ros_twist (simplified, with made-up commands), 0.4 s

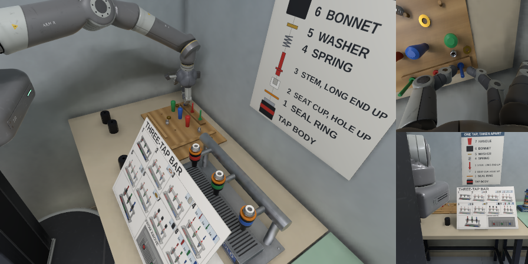R 694 406 62, 0 11 -99, 0 99 11, 20, tips 0 -23 176, 30 125 157, 0 20 178, -30 125 157. Camera 473 -584 703, 22 73 -65, 97 -24 6

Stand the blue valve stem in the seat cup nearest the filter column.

twist: {linear: {x: 0.000, y: 0.000, z: 0.000}, angular: {x: 0.00, y: 0.00, z: 0.00}}
gripper: {position: 0.005}
thumb: {thumb_x: 0.000, thumb_y: 0.015, thumb_z: 0.000}
index: {index_x: 0.000, index_y: 0.000, index_z: 0.000}
middle: {middle_x: 0.000, middle_y: -0.016, middle_z: 0.000}
ring: {ring_x: 0.000, ring_y: 0.000, ring_z: 0.000}
